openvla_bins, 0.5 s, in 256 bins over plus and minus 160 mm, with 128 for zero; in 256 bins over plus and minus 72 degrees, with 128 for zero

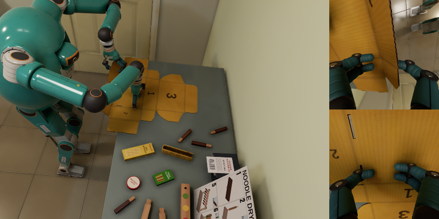R -153 -46 1442, -9 62 78, 5 -78 63, 39, tips 0 -28 130, 12 28 130, -12 27 131. L -271 -218 1523, 10 66 74, -94 -18 29, 38, tips 0 27 129, 12 -28 131, -12 -28 131. Base. Camera 1956, 10 -62 -77

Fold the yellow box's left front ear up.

128 128 128 128 128 128 101 128 127 128 128 129 128 128 129 128 150 105 142 130 147 148 81 128 129 128 128 128 128 128 128 128 128 128 128
